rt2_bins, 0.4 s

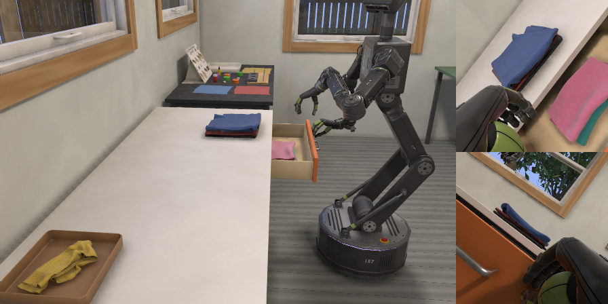R 309 -118 739, 71 25 -66, 61 24 75, 6, tips 15 36 125, 21 57 126, 4 57 125, -12 58 121, -27 60 110. L 386 134 944, 2 7 -100, -96 28 0, 55, tips 15 -12 124, 21 -81 125, 4 -82 125, -13 -82 122, -27 -84 110. Base. Camera 515 2147 1534, 12 -92 -38, -99 -13 0

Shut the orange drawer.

0 150 128 128 129 123 122 238 128 128 128 128 128 128 128 128 128 128 129 127 128 128 128 128 128 128 128 128 128 110 128 128 128 128 128 128 128 128 128 128 128 128 128 128 128 128 128 128
